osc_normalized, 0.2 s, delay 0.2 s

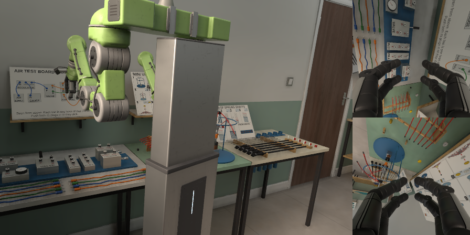R 444 -395 426, 9 -68 -73, 97 24 -10, 12, tips 18 -14 146, 18 14 146, -18 14 146, -18 -14 146. L 555 114 420, 37 -7 -93, 91 -16 37, 40, tips 18 28 147, 18 -28 146, -18 -28 147, -18 28 146. Base. Camera -749 704 639, 68 -70 -22, -70 -71 7

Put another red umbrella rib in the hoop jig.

[-0.001, 0.012, -0.047, -0.001, 0.002, -0.028, 0.80, 0.000, 0.000, 0.000, 0.000, 0.000, 0.000, 0.000, 0.000, 0.000, 0.000, 0.000, 0.000, -0.003, -0.003, 0.002, 0.000, 0.000, 0.000, 0.37, 0.000, 0.000, 0.000, 0.000, 0.000, 0.000, 0.000, 0.000, 0.000, 0.000, 0.000, 0.000, 0.000, 0.000, 0.000]
